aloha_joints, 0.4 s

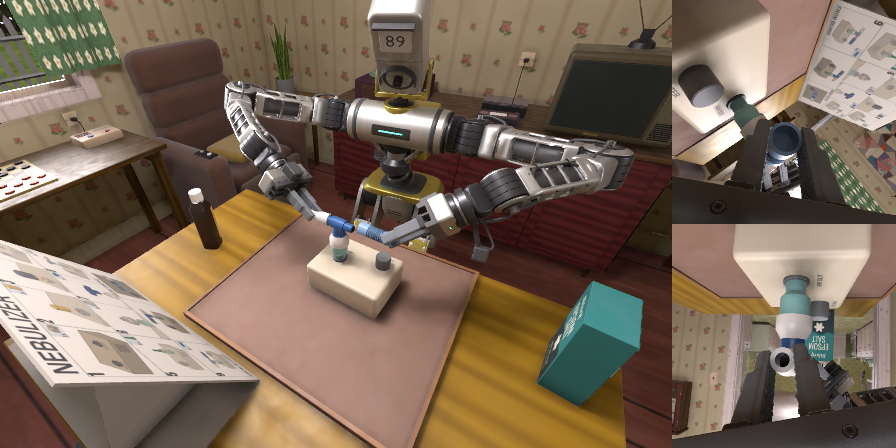R joints 114 45 -111 102 -34 29 -64, 495 -27 182, 24 84 -48, -96 12 -26, 17. L joints 106 65 -97 104 127 -41 88, 510 161 189, 41 -76 -51, 67 -12 73, 24. Torso joints 341. Base. Camera 951 299 584, -68 -40 -62, -49 87 -3
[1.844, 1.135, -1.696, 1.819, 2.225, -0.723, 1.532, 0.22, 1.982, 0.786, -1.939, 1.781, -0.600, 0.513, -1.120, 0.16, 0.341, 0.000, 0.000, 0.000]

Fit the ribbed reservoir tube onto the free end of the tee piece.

[1.844, 1.115, -1.715, 1.819, 2.212, -0.688, 1.600, 0.13, 1.984, 0.783, -1.942, 1.780, -0.602, 0.514, -1.117, 0.08, 0.341, 0.000, 0.000, 0.000]
